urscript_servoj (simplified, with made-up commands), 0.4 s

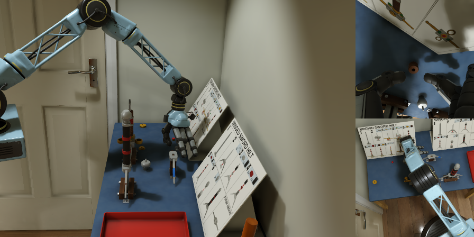R joints -13 53 -20 86 14 52 73, 783 -22 47, -13 -8 -99, 13 -99 6, 40, tips 0 -33 158, 30 125 157, 0 31 160, -30 125 157. Torso joints 447. Camera 113 -1361 791, 42 82 -37, 90 -44 4
servoj([-0.2247, 0.9183, -0.3443, 1.5048, 0.2402, 0.9003, 1.2684])
rq_move(188)
set_thumb([0.000, -0.033, 0.158])
set_index([0.030, 0.125, 0.157])
set_middle([0.000, 0.031, 0.160])
set_ring([-0.030, 0.125, 0.157])
set_torso([0.447])

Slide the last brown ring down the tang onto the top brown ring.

servoj([-0.2198, 0.9505, -0.3335, 1.5143, 0.2506, 0.8467, 1.2614])
set_ring([-0.030, 0.124, 0.157])
